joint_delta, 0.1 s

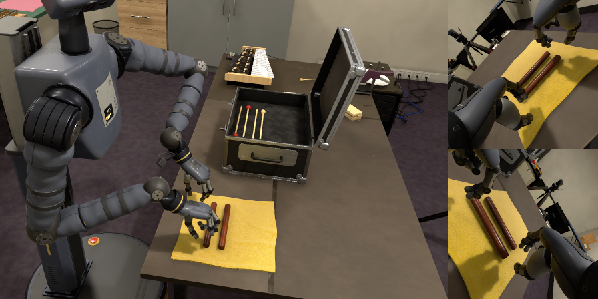R joints -17 3 -23 123 -17 -60 -3, 412 -101 689, 24 -17 -95, 91 38 17, 33, tips 15 23 124, 24 71 125, 6 70 125, -10 40 66, -21 39 60. L joints 66 38 -120 125 4 -69 98, 368 86 675, 2 -1 -100, -95 31 -2, 33, tips 15 -23 125, 24 -70 125, 6 -70 126, -10 -40 66, -21 -39 60. Torso joints 614. Base. Camera 477 -980 1608, -2 82 -57, 100 7 6

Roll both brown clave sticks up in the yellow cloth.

R469473509522525441554499t500500500i499500500r500500500l500500500 L501500500501501500500501t500500500m500500500r500500500l500500499
